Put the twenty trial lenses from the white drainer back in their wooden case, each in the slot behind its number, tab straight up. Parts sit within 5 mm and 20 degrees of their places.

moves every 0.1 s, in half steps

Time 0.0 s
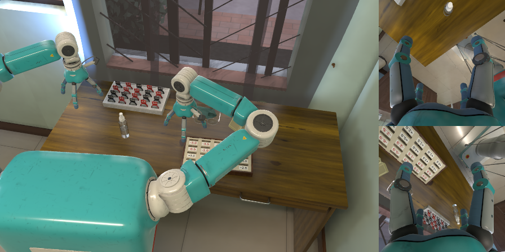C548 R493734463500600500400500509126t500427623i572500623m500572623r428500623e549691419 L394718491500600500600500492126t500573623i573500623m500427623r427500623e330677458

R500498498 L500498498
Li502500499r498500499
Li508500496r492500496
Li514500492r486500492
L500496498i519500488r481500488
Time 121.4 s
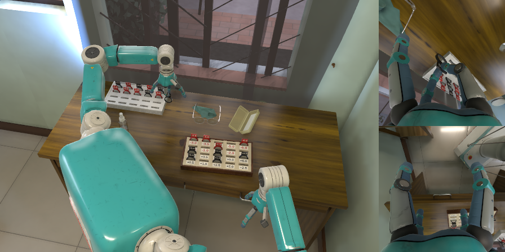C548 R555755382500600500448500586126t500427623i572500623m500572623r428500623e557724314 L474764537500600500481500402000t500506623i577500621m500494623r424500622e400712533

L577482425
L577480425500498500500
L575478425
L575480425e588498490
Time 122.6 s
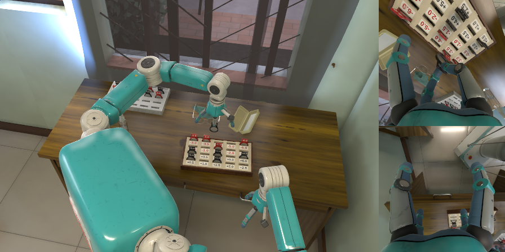C548 R555755382500600500448500586126t500427623i572500623m500572623r428500623e557724314 L525762488499600500485500401000t500506623i575500622m500494623r424500622e457716519

L575516425
L575514425
L573510426502498498500
L572508428
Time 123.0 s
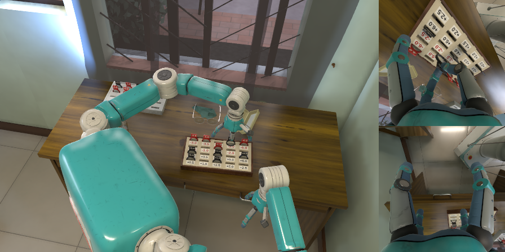C548 R555755382500600500448500586126t500427623i572500623m500572623r428500623e557724314 L540765474500600500486500401000t500506623i575500622m500494623r424500622e473718503

L563508436
L553512445500498500500
L540518458
L527528473
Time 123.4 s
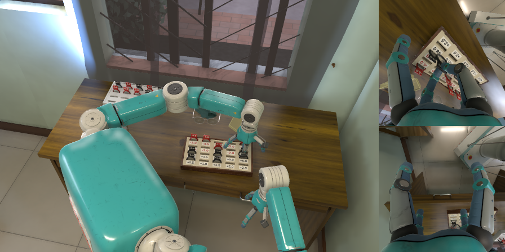C548 R555755382500600500448500586126t500427623i572500623m500572623r428500623e557724314 L552769461499600500488500401000t500506623i575500622m500494623r424500622e483719485

L513532487
L505532495
L500520498
L498508498
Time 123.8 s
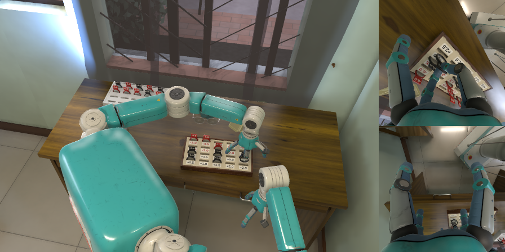C548 R555755382500600500448500586126t500427623i572500623m500572623r428500623e557724314 L554775460500600500488500401000t500506623i575500622m500494623r424500622e485723482

hold
L500498500
hold
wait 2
L497498497
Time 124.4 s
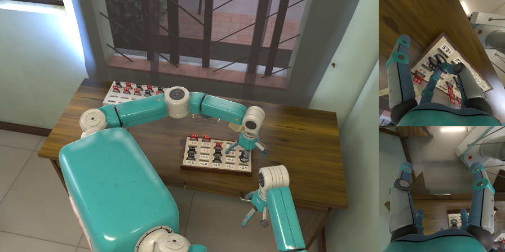C548 R555755382500600500448500586126t500427623i572500623m500572623r428500623e557724314 L554776460500600500488500401000t500506623i575500622m500494623r424500622e485723482

L497502497
L499506496
L499508496
L499508496
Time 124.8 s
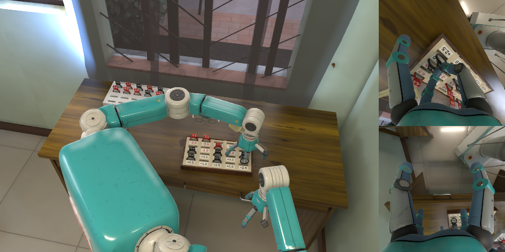C548 R555755382500600500448500586126t500427623i572500623m500572623r428500623e557724314 L554778459500600500488500401000t500506623i575500622m500494623r424500622e485724482

L498508498
L498508500
L498508500
L498508500
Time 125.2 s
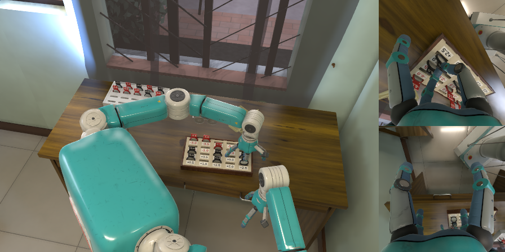C548 R555755382500600500448500586126t500427623i572500623m500572623r428500623e557724314 L554780459500600500488500401000t500506623i575500622m500494623r424500622e485725482

L498508500
L500508498
L500508498
L498508500
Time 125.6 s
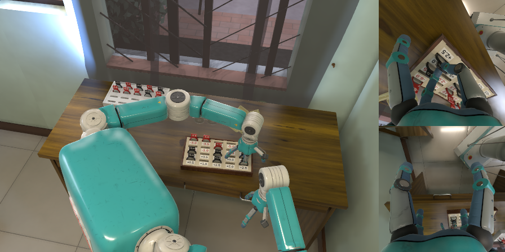C548 R555755382500600500448500586126t500427623i572500623m500572623r428500623e557724314 L554782459500600500488500401000t500506623i575500622m500494623r424500622e485727482

L498508500
L498506500
hold
hold
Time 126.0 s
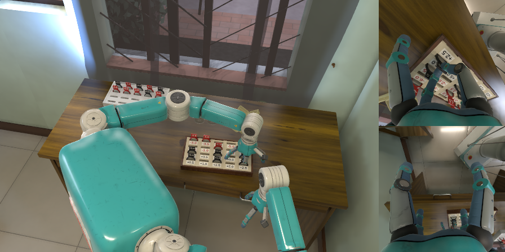C548 R555755382500600500448500586126t500427623i572500623m500572623r428500623e557724314 L554784459500600500488500401000t500506623i575500622m500494623r424500622e485728482

Lm500510495
Lt500497499m500505498
Lt500501500m500499500
Lt500502500m500498500
Lt500503500m500497500
Lt500504500m500496500
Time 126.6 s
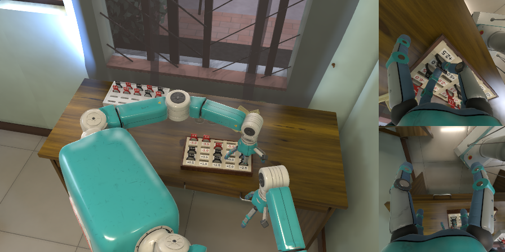C548 R555755382500600500448500586126t500427623i572500623m500572623r428500623e557724314 L554784459500600500488500401005t500509623i575500622m500491624r424500622e485728482

Lt500504500i507500497m500495500r493500497
Li514500493r488500493
Li514500492r485500490
Lt500501500i511500493r487500491
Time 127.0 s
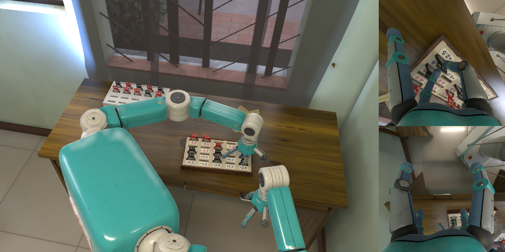C548 R555755382500600500448500586126t500427623i572500623m500572623r428500623e557724314 L554784459500600500488500401012t500513623i589500615m500487624r412500615e485728482

Lr491500493
L498492498t500503500i504500497m500498500r495500496
L498484498r498500498
L495472503i503500497r497500497
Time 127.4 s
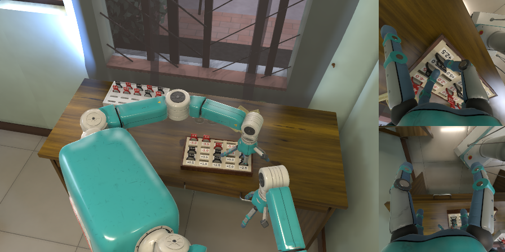C548 R555755382500600500448500586126t500427623i572500623m500572623r428500623e557724314 L553782459500600500488500401016t500515623i592500612m500485624r407500611e485727482

L489460507i503500497
L475458518500502500500i503500497
L456466531i504500496
L436476545
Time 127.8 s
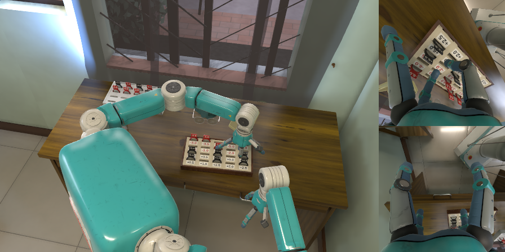C548 R555755382500600500448500586126t500427623i572500623m500572623r428500623e557724314 L547775464500600500487500401017t500516623i592500612m500485624r407500611e481723491

L423482557
L412486563
L408490564
L406492564500502500500
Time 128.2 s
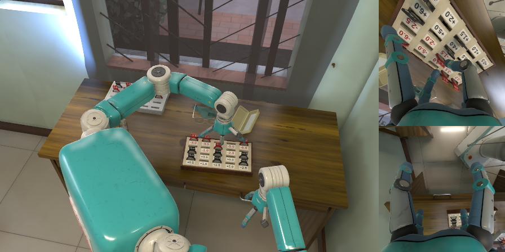C548 R555755382500600500448500586126t500427623i572500623m500572623r428500623e557724314 L528772478500600500487500401017t500516623i592500612m500485624r407500611e467721511

L408492564
L408492566498502502500
L408490566498502502500e406488556
L410490564e402482549
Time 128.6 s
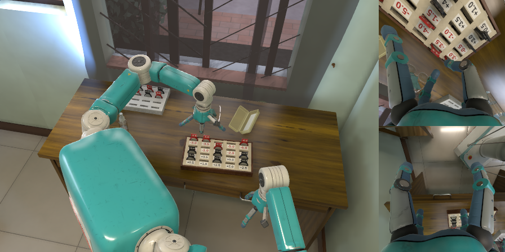C548 R555755382500600500448500586126t500427623i572500623m500572623r428500623e557724314 L508771493501600500485500401017t500516623i592500612m500485624r407500611e447719526

L410492564
L406492566500502502500
L406492566
L410492566500502500500
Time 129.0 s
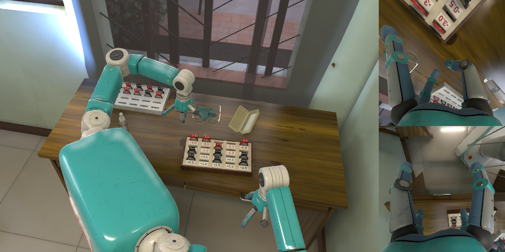C548 R555755382500600500448500586126t500427623i572500623m500572623r428500623e557724314 L488770508500600500484500401017t500516623i592500612m500485624r407500611e424716533

L408494566
L408496566500502500500
L408496566
L410496566
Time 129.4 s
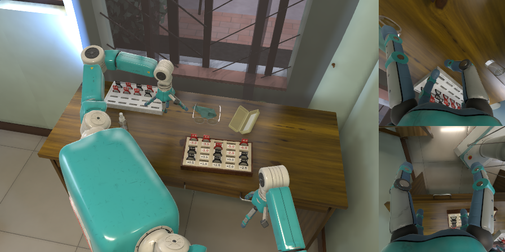C548 R555755382500600500448500586126t500427623i572500623m500572623r428500623e557724314 L471770521501600500483500401017t500516623i592500612m500485624r407500611e399713533

L410498566500502502500
L408498566
L408498566
L408500566500502500500
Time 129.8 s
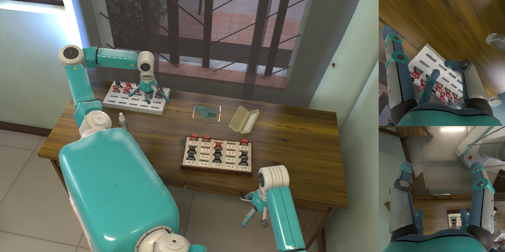C548 R555755382500600500448500586126t500427623i572500623m500572623r428500623e557724314 L449770537500600500482500402017t500516623i592500612m500485624r407500611e380707526

L410500566
L411498568
L409498568
L408500566500502500500e465488471
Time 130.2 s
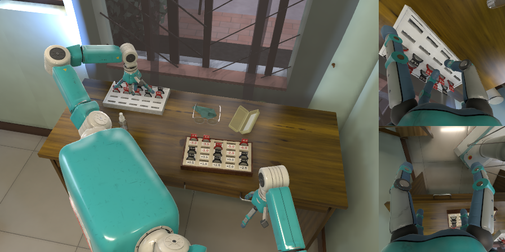C548 R555755382500600500448500586126t500427623i572500623m500572623r428500623e557724314 L429770552500600500481500402017t500516623i592500612m500485624r407500611e369702518

L408500566
L414498563
L419500557
L430500551
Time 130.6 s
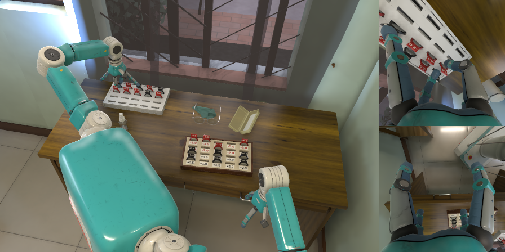C548 R555755382500600500448500586126t500427623i572500623m500572623r428500623e557724314 L411771565500600500481500402017t500516623i592500612m500485624r407500611e364700513

L444504542500502500500
L462506529
L475510518
L488510509
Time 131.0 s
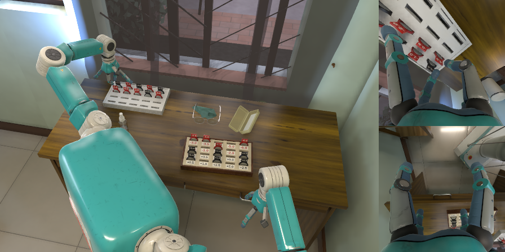C548 R555755382500600500448500586126t500427623i572500623m500572623r428500623e557724314 L403773571500600500480500402017t500516623i592500612m500485624r407500611e364700513

hold
L500500498
hold
hold
L498498500
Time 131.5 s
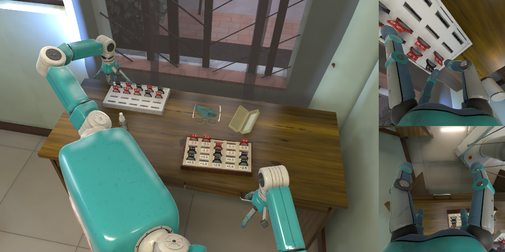C548 R555755382500600500448500586126t500427623i572500623m500572623r428500623e557724314 L403773571500600500480500402017t500516623i592500612m500485624r407500611e364700514

L499504506
L501510512
L503518514
L503524512t500496500m500505499
